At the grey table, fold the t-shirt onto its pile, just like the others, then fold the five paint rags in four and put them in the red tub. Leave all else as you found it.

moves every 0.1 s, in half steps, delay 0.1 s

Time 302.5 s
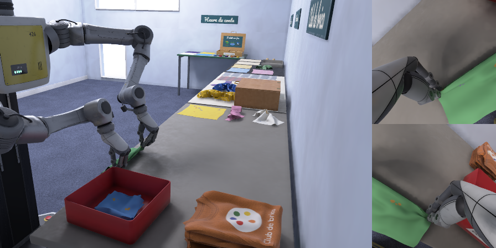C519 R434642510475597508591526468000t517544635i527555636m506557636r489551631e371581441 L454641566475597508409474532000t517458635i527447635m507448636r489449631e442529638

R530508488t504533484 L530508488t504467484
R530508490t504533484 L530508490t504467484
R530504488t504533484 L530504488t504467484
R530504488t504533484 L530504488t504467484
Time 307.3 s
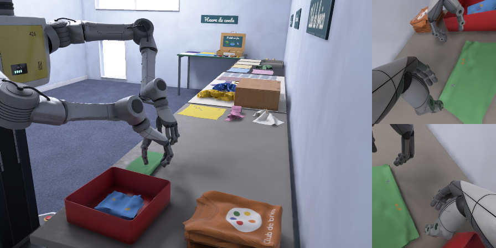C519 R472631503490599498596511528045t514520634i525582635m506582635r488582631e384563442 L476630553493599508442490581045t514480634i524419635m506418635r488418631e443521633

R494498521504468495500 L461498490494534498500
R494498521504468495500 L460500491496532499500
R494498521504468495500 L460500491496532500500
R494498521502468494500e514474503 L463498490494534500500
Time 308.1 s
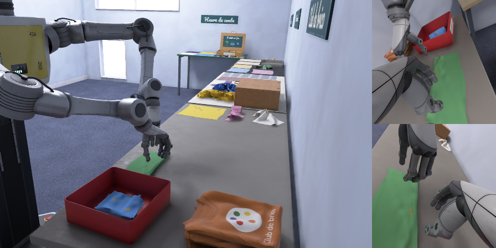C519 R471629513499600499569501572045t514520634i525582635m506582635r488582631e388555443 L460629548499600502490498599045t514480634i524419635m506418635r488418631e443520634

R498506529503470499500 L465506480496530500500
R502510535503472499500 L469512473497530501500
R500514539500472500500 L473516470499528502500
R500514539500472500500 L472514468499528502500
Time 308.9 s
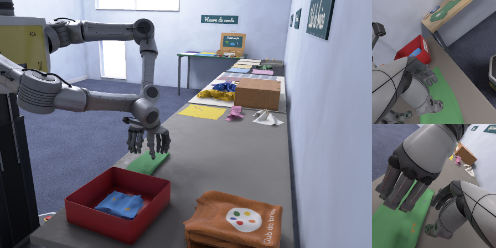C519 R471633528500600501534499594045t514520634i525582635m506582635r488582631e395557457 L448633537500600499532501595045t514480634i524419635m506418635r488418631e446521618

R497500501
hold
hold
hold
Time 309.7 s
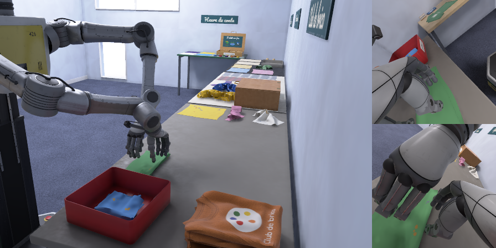C519 R471639529500600501533499594045t514520634i525582635m506582635r488582631e395560459 L449638537500600499533501594045t514480634i524419635m506418635r488418631e447524617

R496530500 L505534498
R496520500 L500522500
R496516500 L496516499
R496516499 L496516499
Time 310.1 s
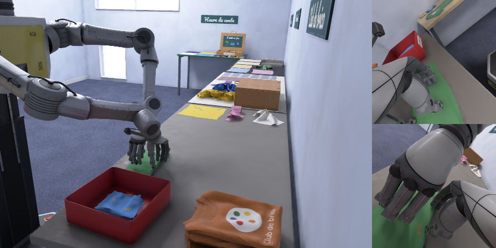C519 R471645529500600501533499594045t514520634i525582635m506582635r488582631e395563462 L450645536499600499533501594045t514480634i524419635m506418635r488418631e447531616

R498516499 L498518499
R498516499 L498516499
R498510499 L498510499
hold
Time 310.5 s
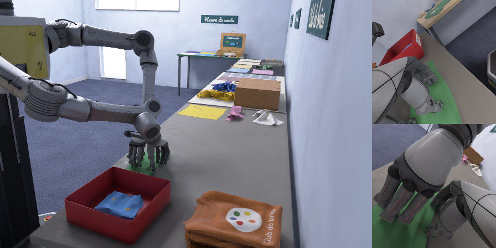C519 R471647529500600501533499594046t513520634i525582635m506582635r488582631e395565463 L450647536500600499533501594045t514480634i524419635m506418635r488418631e446534615

Li501499501
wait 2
Rt501504500i500497500m500497500r500496500 Lt501496500i500502500m500503500r500503500
R498508499t501505500i500496500m500495500r500495500 Lt501495500i500505500m500505500r500505500
Rr500495500
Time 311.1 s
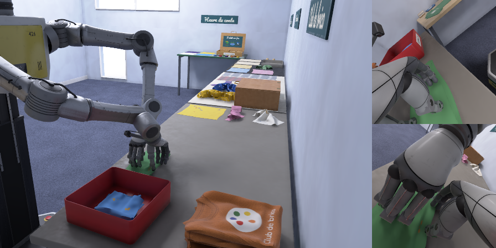C519 R471647529500600500533500594045t514520634i525581635m506581635r488581631e395565464 L450647536500600499533501594044t514480634i525420635m506419635r488418631e446534615

Rt501505500i500496500m500495500r500495500 L497508501t501496500i500505500m500505500r500505500
Rm500495500r500495500 Lt501496500i500505500m500505500r500505500
Ri500496500m500495500r500495500 Li500505500m500505500r500505500
Rt501504500i500497500m500495500r500495500 Lt501496500i500505500m500505500r500505500
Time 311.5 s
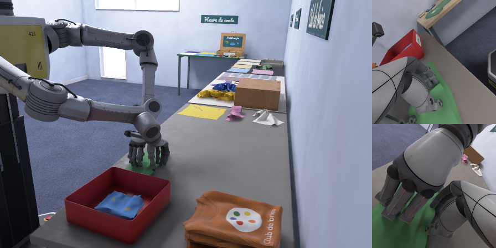C519 R471647529500600500533500594036t514523634i525576635m506574635r488573631e395565464 L450647536500600499533501594033t514476634i525425636m506426635r488426631e446534615

Rt501505500i500496500m500495500r500495500 Lt501496500i500505500m500505500r500505500
Rm500495500r500495500 Lt501495500i500505500m500505500r500505500
Rt501505500i500496500m500495500r500495500 Lt501495500i500505500m500505500r500505500
Rt501505500m500495500r500495500 Lt501495500i500505500m500505500r500505500
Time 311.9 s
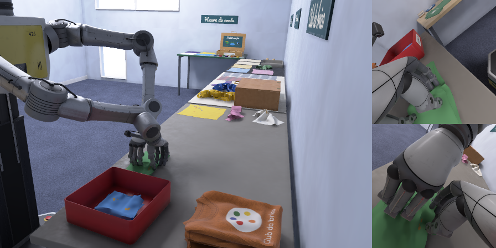C519 R471647529500600500533500594028t514525634i525572635m506568635r489567631e395565464 L450647536500600499533501594024t515472634i525431635m506432635r488432631e446534615

Rt501505500i500497500m500495500r500495500 Lt501495500i500505500m500505500r500505500
Rt501506500i500497501m500494500r500495500 Lt501495500i500505500m500505500r500505500
Rt501506500i500497501m500494500r500494500 Lt501494500i500505500m500505500r500505500
Rt501507500i500496500m500494499r500494500 Lt501494500i500505500m500505500r500505500
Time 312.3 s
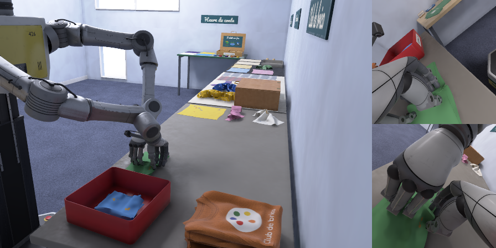C519 R471647529500600500533500594020t515529634i525567636m506562636r489560632e395565464 L450647536500600499533501594014t515468635i525438635m506438635r489439631e446534615

Rt501507500i500494500m500493499r500494500 Lt501493500i500505500m500505500r500505500
Rt501507500i500495500m500494499r500494500 Lt501495500i500506500m500506500r500505500
Rt501507500i500495500m500494500 Lt501497499i500507499m500506499r500505500
Rt501507500i500494500m500494500 Li500508498r500505500
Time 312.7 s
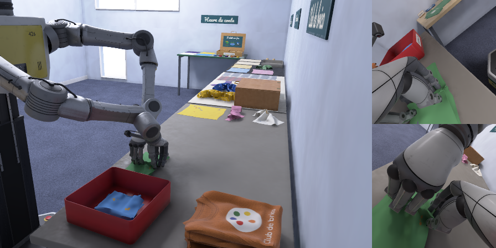C519 R471647529500600500533499594008t516534635i525561636m507556636r489553632e395565464 L450647536500600499533501594008t516467636i525442636m507443636r488445632e446534615

Rt500502499i500494499 Lt502482495i498508497m500505497
Ri500492499 Lt504469490i496513494m499507496
Rt501507499i499494499 Lt505461484i495517491m499510494
Rt502519495i498492496m499495497 Lt504464484m499510495
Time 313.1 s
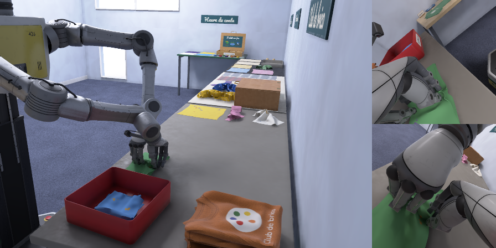C519 R471647529500600501533499594004t516534635i526556636m507552636r489551632e395565464 L450647536500600499533501594001t516462635i525445636m506444635r488448632e446534615

Rt504531489i496487493m499492495 Lt504466485
Rt505537484i495482491m499490494 Lt504467485
Rt504533485 Lt504467485
Rt504531485 Lt504466485
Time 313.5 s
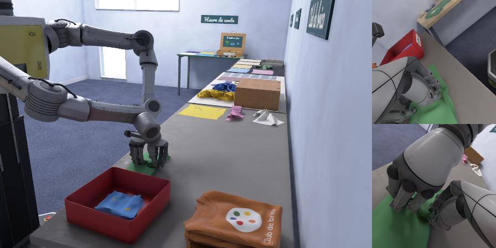C519 R471647529500600501533499594000t517543634i527556636m506548634r489551632e395565464 L450647536500600499533501594000t517461634i526445635m506444636r488448632e446534615

Rt503530485 Lt504467485
R496510500t503530486 L497510501t504467485i495519492
Rt503529486 Lt504467485m499512494
R497510501t503530486 Lt504466485
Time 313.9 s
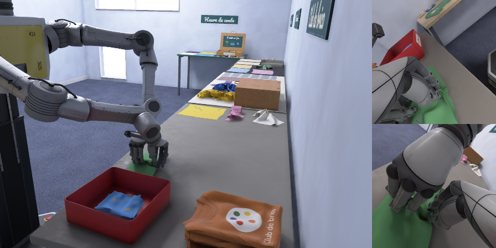C519 R471647529500600501533499594000t518544633i529556636m506548634r489551632e395565464 L450647536500600499533501594000t517461634i525444636m506444636r488448632e446534615

Rt503530486 Lt504466484i497520490
Rt503530486 L500512500t504466484
R497510501t503530486 Lt504466484
Rt503530486 Lt504466485i496520491
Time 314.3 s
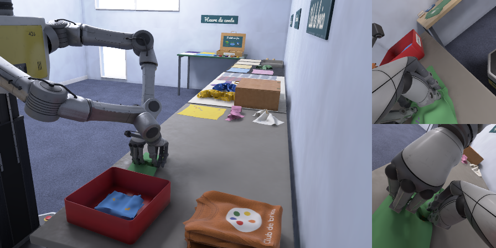C519 R471647530500600501533499594000t518544634i529556636m506548634r489551632e395565464 L450647536500600499533501594000t517460634i524444636m506444636r488449632e446534615

Rt503530486 Lt504466485
R497510501t503530485 L498512499t504466485
Rt503530485 Lt504466485
Rt503530485 Lt504466484m500512494
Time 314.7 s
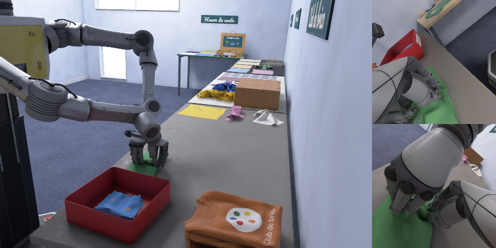C519 R471647530500600501533499594000t518544634i529556636m506548634r489551632e395565464 L450647535500600499533501594000t517460634i526446636m506444636r488449632e446534615

Rt503530485 Lt504466484
Rt503530486 Lt504466484
Rt503530486 Lt504466484
Rt503530485 Lt504466484
Rt503530485 Lt504466484
Rt503530485 Lt504466484
Rt503530485 Lt504466484
Rt503530485 Lt504466484
Rt503530485 Lt504466484
Rt503530485 Lt504466484
R498506499t503530485 L497506501t504466484
R498498499t503530485 L497498501t504466484
R498490499t503530485 L498490499t504466484
R496482500t503529485 L496484499t504466484
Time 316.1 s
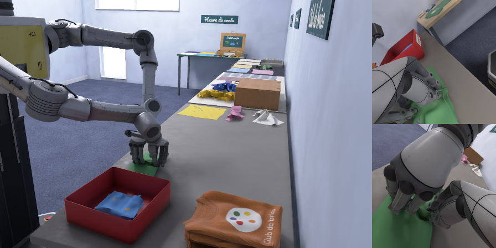C519 R471647530500600501533499594000t518545634i529556636m506548634r489551632e395565464 L450646536500600499533501594000t517460634i526446636m506443636r488449632e446533615

R496478500t503529485 L496480500t504466484
R496478500t503529486 L496480500t504466484
R496480499t503529486 L498480499t504466484
R496482499t503529486 L498480499t504466484
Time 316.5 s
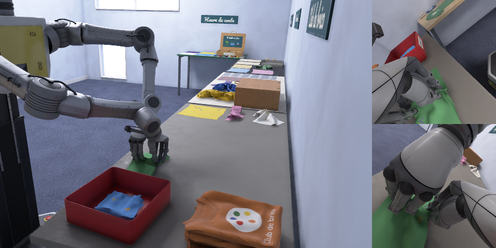C519 R471642530500600501533499594000t518545633i529556636m506548634r489551632e395562461 L450641536500600499533501594000t517460634i527446636m506443636r488449632e447528616

R498482499t503529486 L498482499t504466484
R498480499t503529486e504480495 L498480499t504466484
R496484499t503529486 L496484499t504466484
Rt503529485 Lt504466484
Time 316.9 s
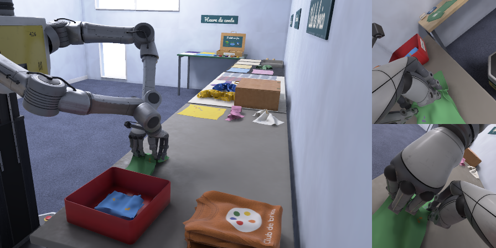C519 R471637530500600501533499594000t518545634i529557636m506548634r489551632e396559459 L450637536500600499533501594000t517460634i527445636m506443636r488449632e447525616

Rt503529485 Lt504466484
Rt503529485 Lt504466484
Rt503529486 Lt504466484
Rt503529486 Lt504466484
R497492501t503529486 L498492499t504466484
R497476501t503529485 L498478499t504466484
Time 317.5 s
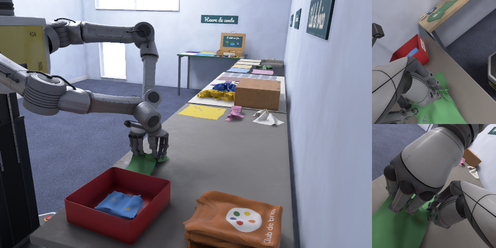C519 R471637530500600501533499594000t518546633i529557636m506548634r489551632e396559459 L450637536500600499533501594000t517460634i527445636m506443636r488449632e447524616

R496464499t503529485 L498466499t504466484
R496462499t503529485 L496464500t504466484
R496464500t503529485 L496464499t504466484
R496464499t503529485 L498464499t504466484
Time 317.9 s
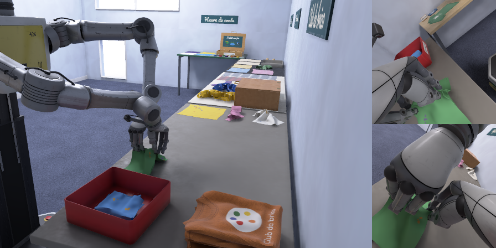C519 R471630530500600501533499594000t518546633i529557636m506548634r489551632e396554457 L450630536500600499533501594000t517460634i527445636m506443636r488449632e446517617

R496464499t503529485 L498462499t504466484
R498462499t503529486 L498464499t504466484
R498464499t503529486 L498464499t504466484
R500466496t503529485e504472495 L500464496t504466484
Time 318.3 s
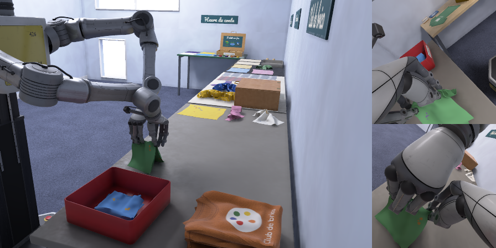C519 R471622530500600501533499594000t518546633i529557636m506548634r489551632e396550454 L450622536500600499533501594000t517460634i527446636m506443636r488449632e445509617

R500466494t503529485i491480491 L500466494t504466484
R500464494t503529485 L503468493t504466484
R502466494t503529485 L503466493t504466484
R502466494t503529486 L502466494t504466484
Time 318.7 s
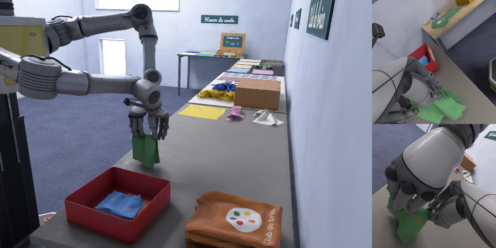C519 R472614529500600501533499594000t518546634i528557636m506548634r489551632e397544453 L451614534500600499533501594000t517460634i527445636m506443636r489449632e444503616

R502472484t503529486 L503470486t504466484
R506478468t503529485 L508478469t504466484
R510482457t503529485 L509484454t504466484
R510486450t503529485 L508486450t504466484
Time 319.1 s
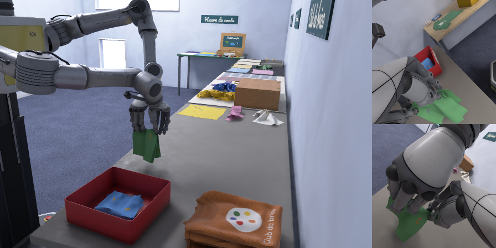C519 R473608525500600501533499594000t518546634i528557636m506548634r489551632e396542450 L453608530500600499533501594000t517460634i527446636m506443636r489449632e444498611

R510486450t503529485 L510486452t504466484
R509486454t503529485 L509486454t504466484
R507490453t503529485 L507490453t504466484
R504500450t503529485e492494488 L505500448t504466484
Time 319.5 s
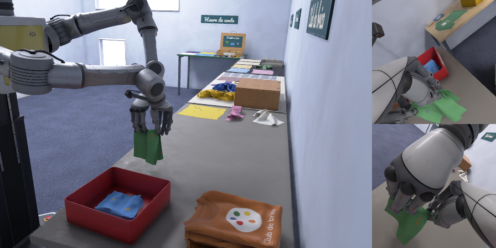C519 R476606515500600501533499594000t518546634i528557636m506548634r489551632e395541447 L455605521499600499533501594000t517460634i527446636m506443636r489449632e443497604

R503508446t503529485 L503506446t504466484
R502508443500500500500t503529485 L502508445t504466484
R502508445t503529485 L502510445t504466484
R501508447t503529485 L501510447t504466484
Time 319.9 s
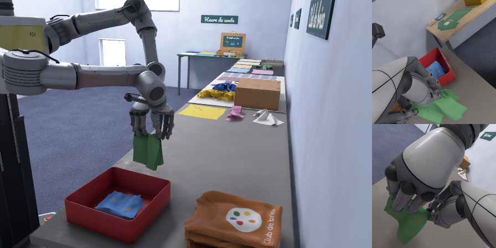C519 R477606502500600501533499594000t518546634i528557636m506548634r489551632e392542443 L456606508499600499533501594000t517460634i527445636m506443636r489449632e443500590

R499508452t503529485 L498510454t504466484
R493512463t503529485 L493510463t504466484
R489512472t503529485 L489512472t504467484
R488512476t503529485 L488512474t504467484
